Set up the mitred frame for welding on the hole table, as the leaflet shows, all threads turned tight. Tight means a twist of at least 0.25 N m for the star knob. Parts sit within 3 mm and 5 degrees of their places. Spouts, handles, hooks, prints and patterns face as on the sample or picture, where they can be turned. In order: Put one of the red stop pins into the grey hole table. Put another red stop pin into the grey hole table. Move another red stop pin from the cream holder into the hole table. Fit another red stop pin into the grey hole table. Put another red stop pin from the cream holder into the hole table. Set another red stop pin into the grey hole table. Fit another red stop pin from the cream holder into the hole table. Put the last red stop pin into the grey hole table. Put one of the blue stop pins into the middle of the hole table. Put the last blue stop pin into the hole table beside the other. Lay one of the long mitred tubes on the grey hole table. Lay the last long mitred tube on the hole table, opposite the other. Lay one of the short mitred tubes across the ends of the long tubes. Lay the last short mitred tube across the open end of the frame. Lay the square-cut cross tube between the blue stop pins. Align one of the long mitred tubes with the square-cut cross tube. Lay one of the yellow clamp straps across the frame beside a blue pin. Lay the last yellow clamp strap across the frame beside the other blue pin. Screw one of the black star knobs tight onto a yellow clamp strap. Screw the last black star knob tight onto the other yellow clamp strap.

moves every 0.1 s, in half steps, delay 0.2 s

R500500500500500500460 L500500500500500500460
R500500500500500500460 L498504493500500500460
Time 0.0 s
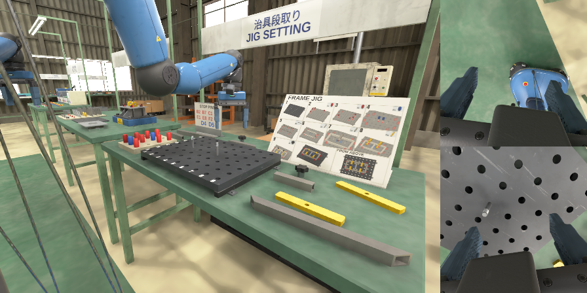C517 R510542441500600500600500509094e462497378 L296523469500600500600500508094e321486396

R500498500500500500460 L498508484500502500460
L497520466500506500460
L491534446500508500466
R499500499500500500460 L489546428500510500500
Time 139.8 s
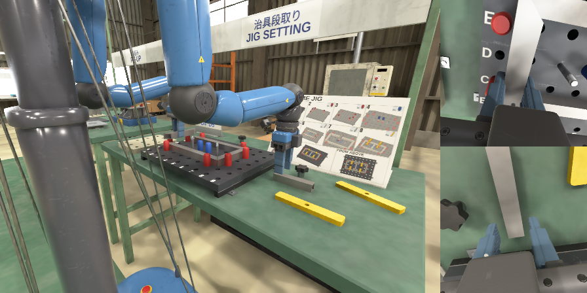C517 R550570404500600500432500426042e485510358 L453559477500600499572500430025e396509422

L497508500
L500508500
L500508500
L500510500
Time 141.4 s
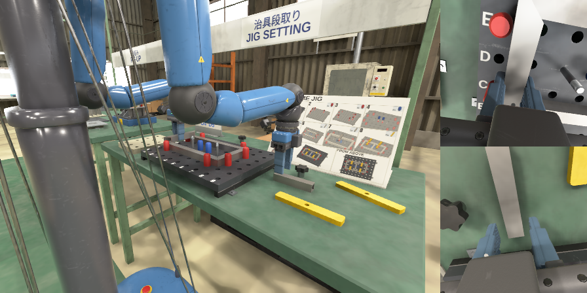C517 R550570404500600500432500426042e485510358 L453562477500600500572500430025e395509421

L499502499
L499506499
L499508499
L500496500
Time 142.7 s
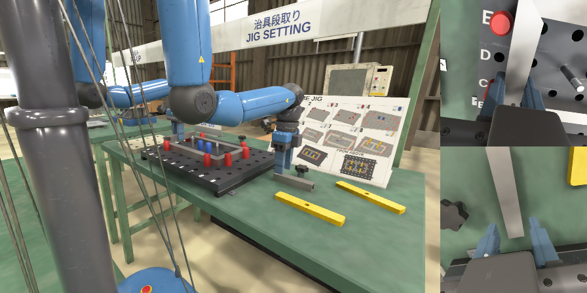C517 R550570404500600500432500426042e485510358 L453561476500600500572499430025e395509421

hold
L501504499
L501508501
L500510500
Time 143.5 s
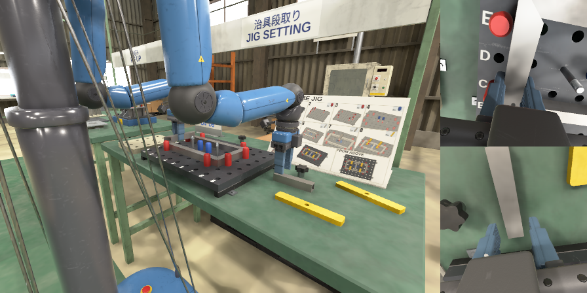C517 R550570404500600500432500426042e485510358 L453562476500600499572500430025e396509422

hold
hold
hold
hold
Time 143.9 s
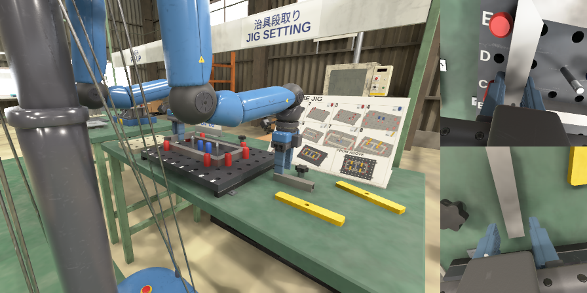C517 R550570404500600500432500426042e485510358 L453562477500600499572500430025e396509422

L500494500
L500492500
L501492501501500499500
L501496501
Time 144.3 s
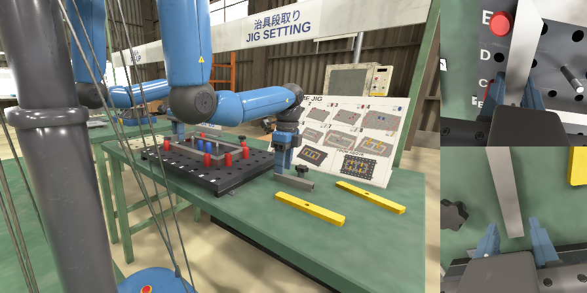C517 R550570404500600500432500426042e485510358 L453561476500600499572500430025e396509422

L500504500
L500508500
L500510500
L500510500
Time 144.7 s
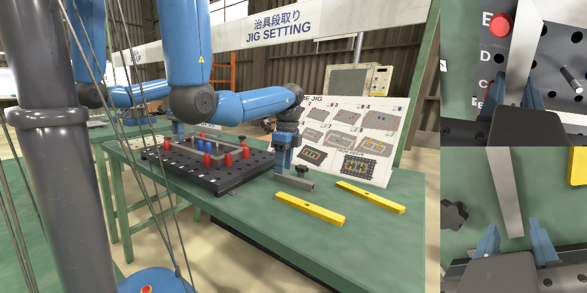C517 R550570404500600500432500426042e485510358 L453562477500600500572500430025e396509422

L500498500500500500500
L499496499497500503500
hold
hold
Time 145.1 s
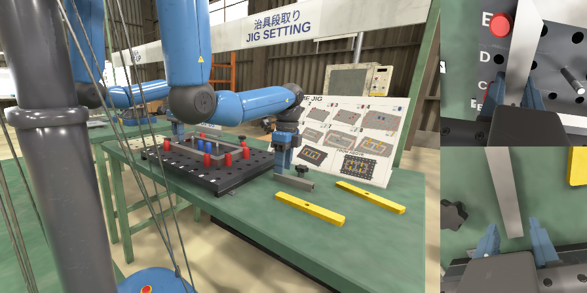C517 R550570404500600500432500426042e485510358 L453562477501600501572500430025e395509421

hold
hold
L501498499
L504498498
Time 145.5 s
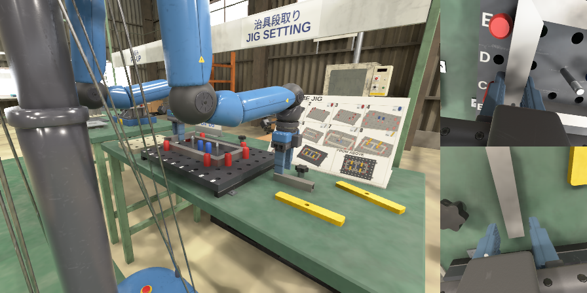C517 R550570404500600500432500426042e485510358 L453562477501600500572500430025e395509422

L504492498
L501484499
L499478499
L499476499
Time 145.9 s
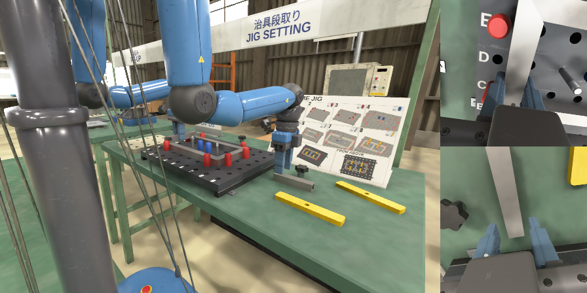C517 R550570404500600500432500426042e485510358 L454561477500600500572500430025e396509422

L499476499
L497480500
hold
L500496500
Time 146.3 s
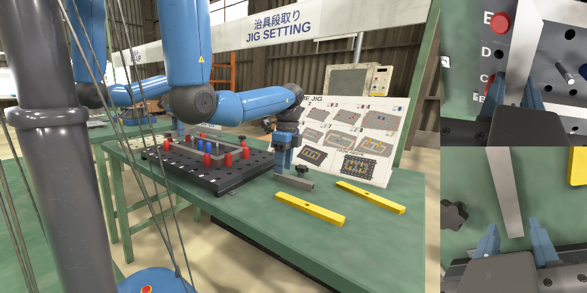C517 R550570404500600500432500426042e485510358 L453557476500600500572500430025e396509422

hold
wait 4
L499498501
hold
hold
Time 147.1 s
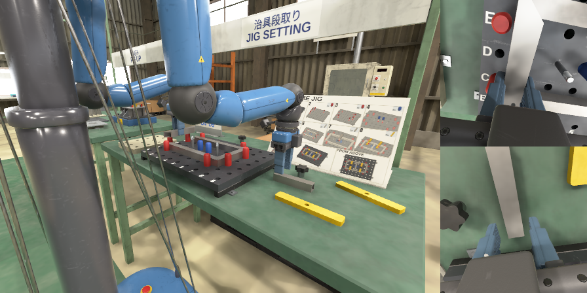C517 R550570404500600500432500426042e485510358 L453556476500600500572500430025e396510422

hold
L499500499499500501500
L499504499497500503500
L499508499
L500508500
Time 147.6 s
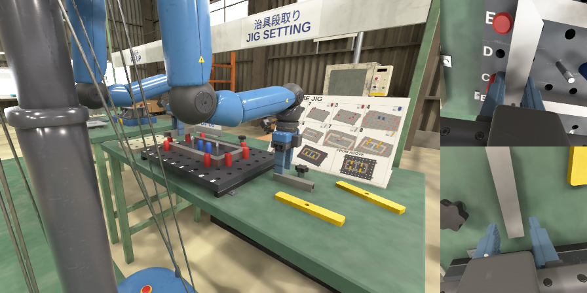C517 R550570404500600500432500426042e485510358 L453556477500600499572500430025e396510422

L499508499
L499508499
L500510500
L500510500
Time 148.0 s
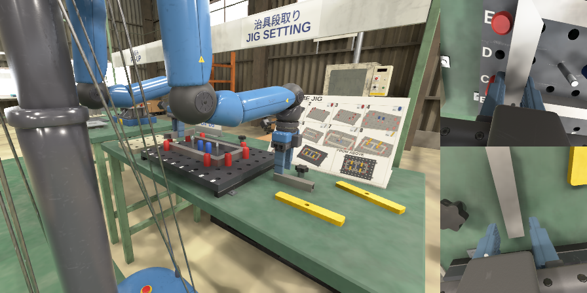C517 R550570404500600500432500426042e485510358 L453558476499600498572500430025e396510422

L499508501
L499508501
L500508500
L500508500
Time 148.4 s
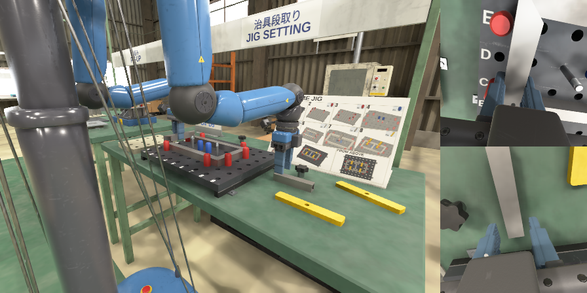C517 R550570404500600500432500426042e485510358 L453561477499600498572500430025e396510422

L499510499
L499510499
L500508500
L500508500
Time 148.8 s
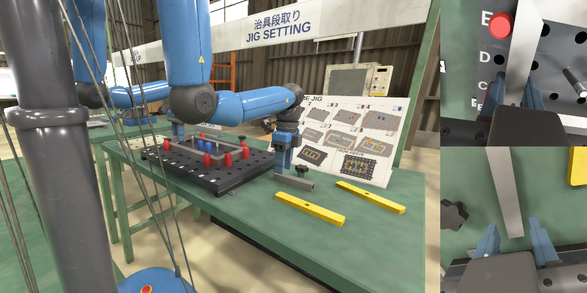C517 R550570404500600500432500426042e485510358 L453564477499600498572500430025e396509422

L500510500
L499510499
L500508500
L500508500
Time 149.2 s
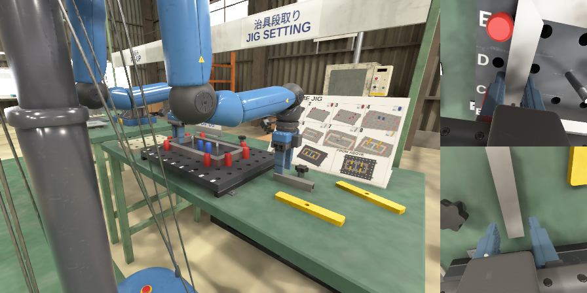C517 R550570404500600500432500426042e485510358 L453566477499600498572500430025e396509422

L500508500
hold
L500498500500500500500
hold
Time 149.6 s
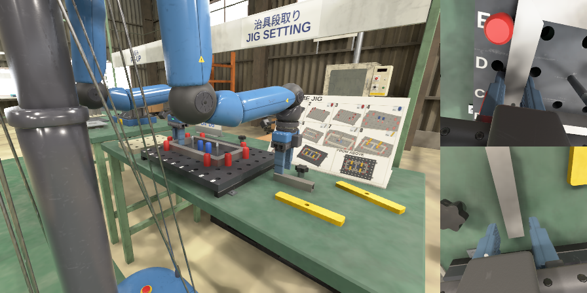C517 R550570404500600500432500426042e485510358 L453568477499600499572500431025e396509422

L500498500
hold
hold
hold
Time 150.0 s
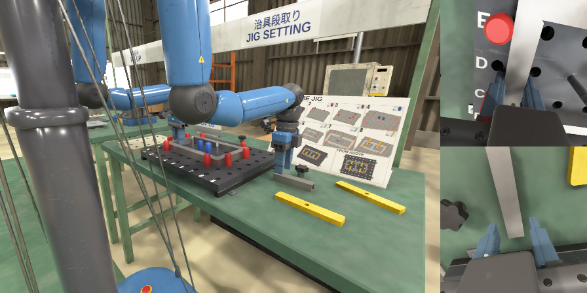C517 R550570404500600500432500426042e485510358 L453568477499600499572500431025e396509422

L499500499499500501517
hold
hold
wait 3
R500502500 L500496500
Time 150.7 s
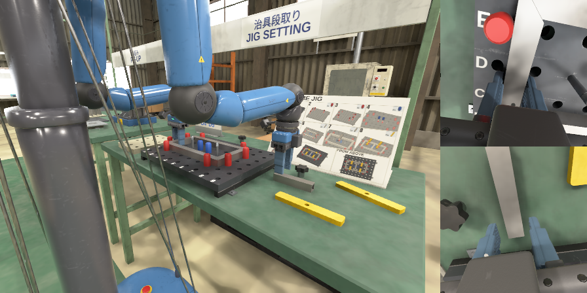C517 R550570404500600500432500426042e485510358 L453568477499600499572500431036e396509422

R500510500 L500484500
R501520499 L500468500
R501528499 L496450504
R500532500 L482440513500498500500
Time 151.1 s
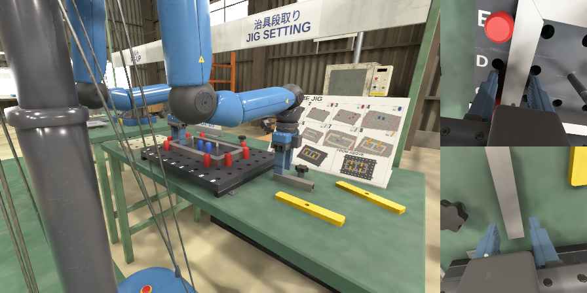C517 R550571404500600500432500426042e485510358 L453567477499600498572500431042e396509422

R500528500 L454446531500494500500
R500520500 L426460549500490500500
L411476559500486500500
R497502500 L403488565501486501500
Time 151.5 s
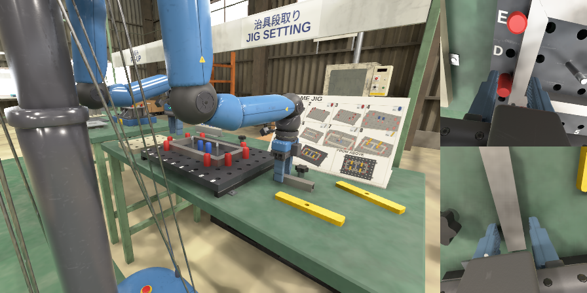C517 R550577404500600500432500426042e485510358 L448555480499600499573500432042e397510421

L401494566501486501500
R500500500 L403498568501486501500
L401500569501486501500
L403500568501488501500
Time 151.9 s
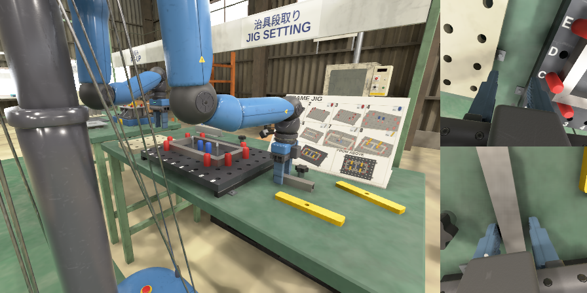C517 R550578404500600500432500426042e485510358 L428551493500600498580499440042e402510421

L408500562501488501500
L422500553501490501500
L444500538501492501500
L467500524
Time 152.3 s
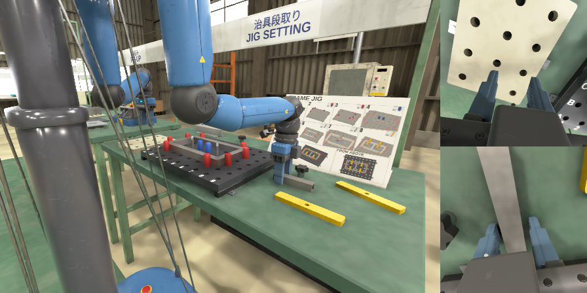C517 R550579404500600500432500426042e485510358 L407551508500600499585499448042e406510431

L485500510501498501500
hold
hold
hold
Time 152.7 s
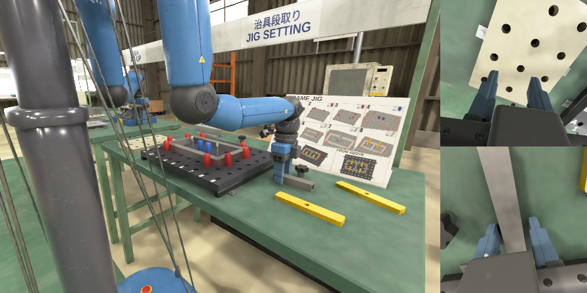C517 R550578404500600500432500426042e485510358 L398551513500600499587499451042e405510436

hold
R499500501
hold
hold
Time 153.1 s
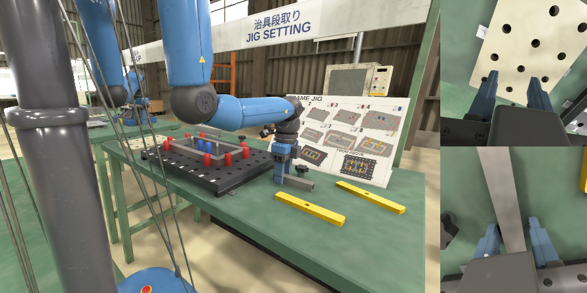C517 R550578404500600500432500426042e485510358 L398551513500600500587500452042e405510436

R500498500499500499460
R500498500499500499460
R500500500500500500460
hold
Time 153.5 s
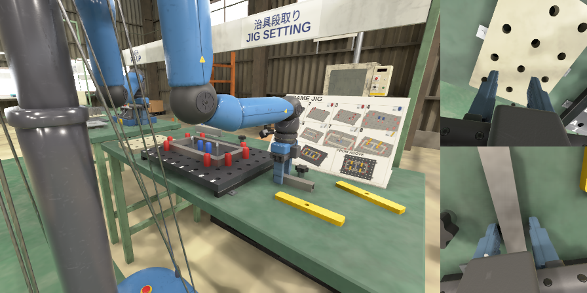C517 R550578404500600500433500426042e485510358 L399551513500600500587500452042e405510436

R500500500500502500474
hold
R500500500500500500500
R500490500
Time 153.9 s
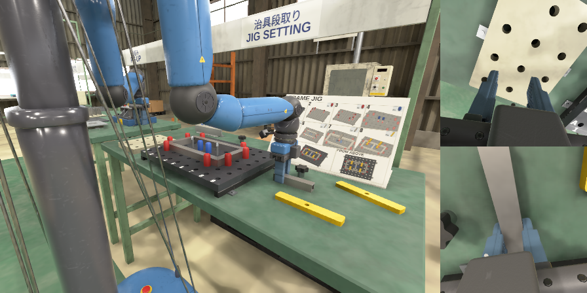C517 R550578404500600500432500427025e485510358 L398551513500600500587500452042e405510436

R500476500
R499452501
R496426502500498500500
R481408512500488500500
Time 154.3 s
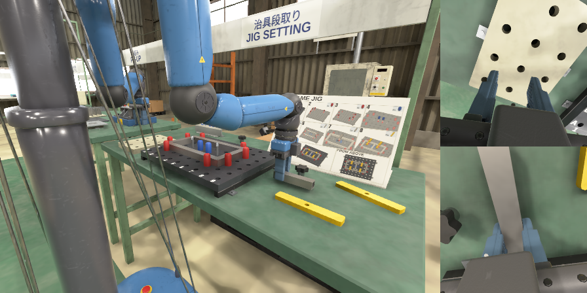C517 R550575404500600500432500427025e485510358 L399551513500600500587500452042e405510436

R458400524500474500500
R436414536499462501500
R421442546499452501500
R412468552499448501500
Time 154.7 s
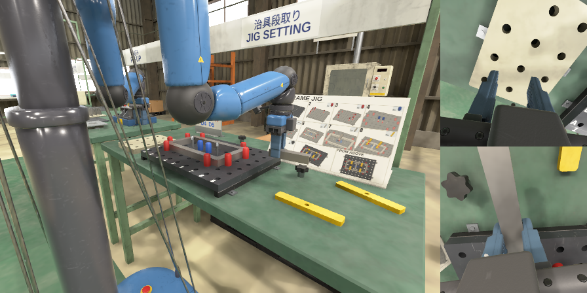C517 R544555408500600500442501418025e484510357 L399551513500600500587500452042e405510436

R411484553499446501500
R411492553501446501500
R409498552501446501500
R411500551500446500500
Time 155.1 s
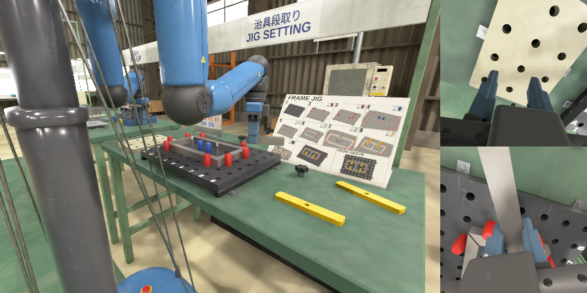C517 R525549419500600499478499402025e482510355 L399551513500600500587500452042e405510436

R412500552500446500500
R411500553500446503500
R411500553500446503500
R411502553500446500500
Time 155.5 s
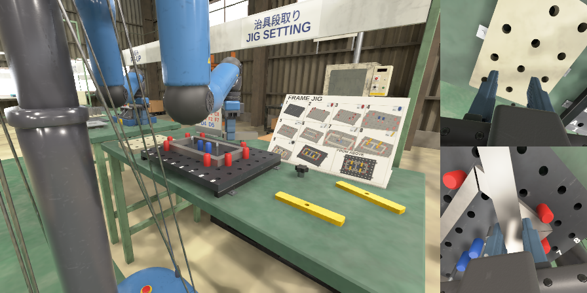C517 R506549430500600499518499402025e483510356 L399551513500600500587500452042e405510436

R411506553500446500500
R415512549501448501500
R422518545501454501500
R444524533501466501500
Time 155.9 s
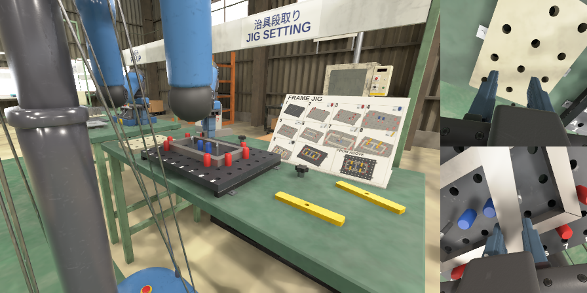C517 R487550441500600499555499417025e484510364 L399551513500600500587500452042e405510436

R471526519500482500500
R487520507500492500500
R496508502
hold
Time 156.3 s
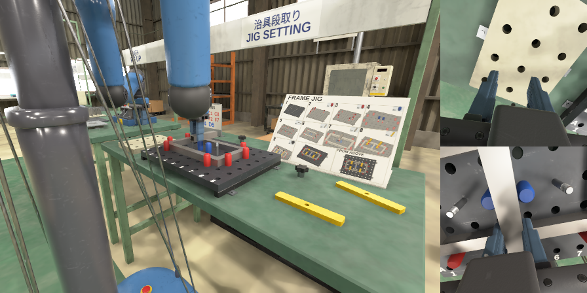C517 R477555447500600498571499430025e482510369 L398551514500600500587500452042e405510436

hold
hold
R501500501
R501504501503500500500
R501508501
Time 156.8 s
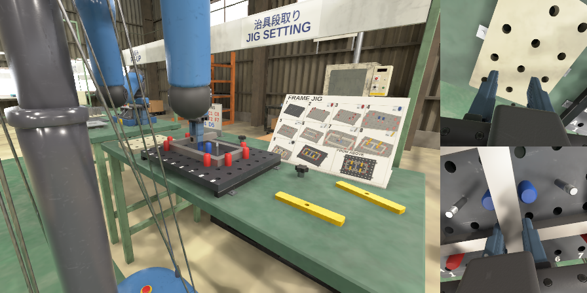C517 R476556447500600499572499431025e482510369 L398551513500600500587500452042e405510436

R501510499
R501510499
R500508500
R500508500
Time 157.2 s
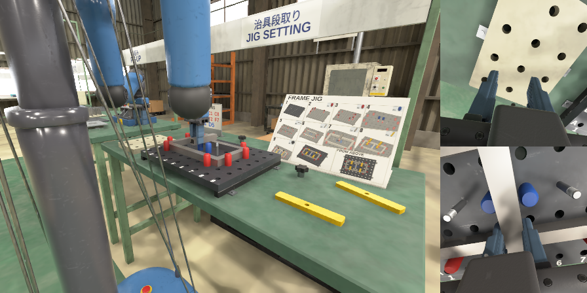C517 R477558448499600500572500431025e482510369 L399551513500600500587500452042e405510436

R500510500
R500510500
R500508500
R499508499
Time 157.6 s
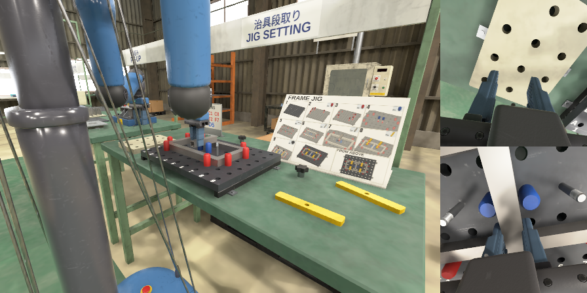C517 R477561448499600500572500431025e482510369 L399551514500600500587500452042e405510436

R499510499
R499514499
R500498500500500500500
R500494500497500503500
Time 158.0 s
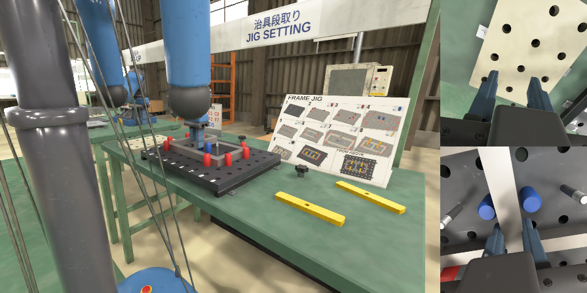C517 R477562448501600502572500430025e482510368 L398551513500600500587500452042e405510436

hold
R500498500
hold
hold
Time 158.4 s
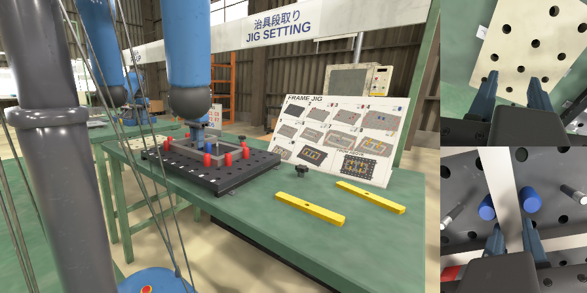C517 R477562448500600501571500430025e482510368 L399551514500600500587500452042e405510436

hold
R500496500499500501500
R500494500
R500492500
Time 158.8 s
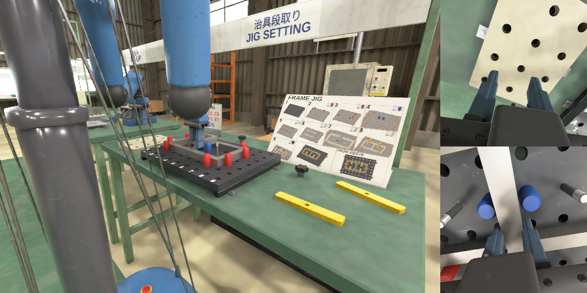C517 R477562448500600500572500430025e482510368 L398551513500600500587500452042e405510436

R499494499
R497500497
R499506499
R500510500
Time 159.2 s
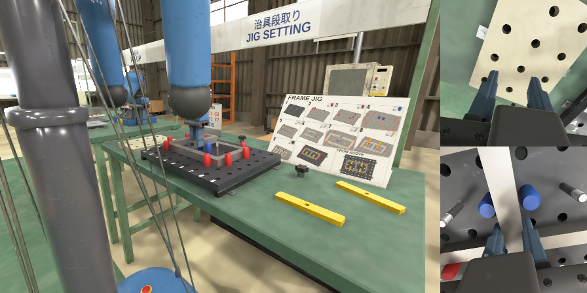C517 R476561448500600500572500430025e482510368 L399551514500600500587500452042e405510436

R500510500
R500508500
R500508500
R500510500
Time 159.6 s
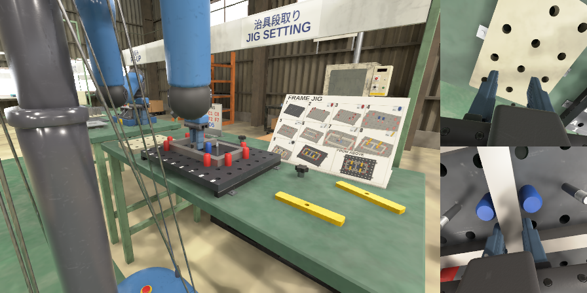C517 R476564447500600500572500430025e482510368 L399551513500600500587500452042e405510436

R500510500
R500508500
R500508500
R500510500
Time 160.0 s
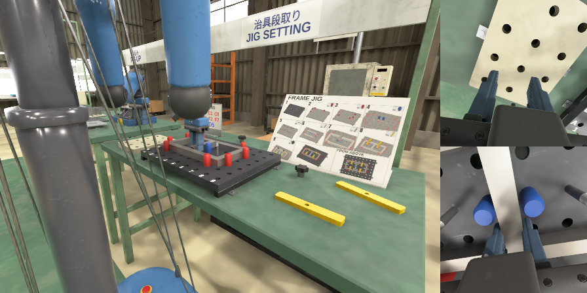C517 R476566447500600500572500430025e482510368 L399551513500600500587500452042e405510436

R500510500
R500506500
hold
R500498500
